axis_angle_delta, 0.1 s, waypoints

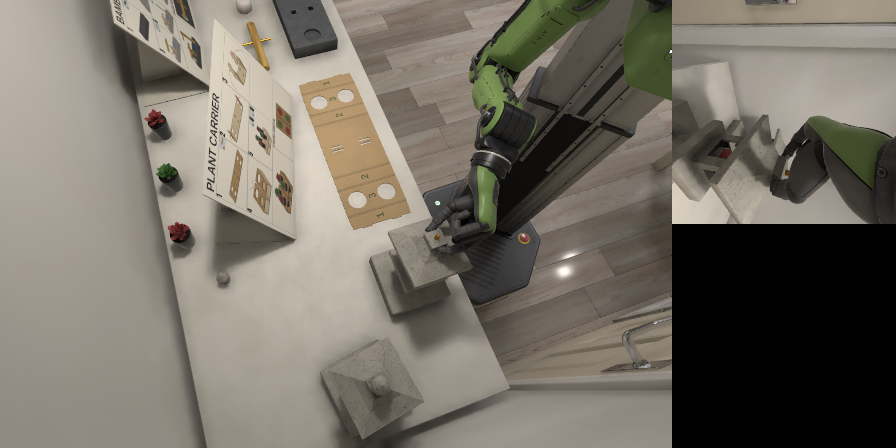R 460 -231 253, 64 -56 -52, 70 70 11, 15, tips 16 26 124, 17 67 125, 6 45 62, -10 43 56. Base. Camera 770 -312 931, -35 -13 -93, -41 91 3

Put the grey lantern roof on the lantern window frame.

position: 0.0 0.1 -0.2; rotation: 0.31 -0.94 -0.15 0.5; gripper: 0.1; thumb: 0.1 2.1 -0.6; index: 0.2 -2.1 -0.7; middle: 0.0 0.0 0.0; ring: 0.0 0.0 0.0
base: 0.0 0.0 0.1
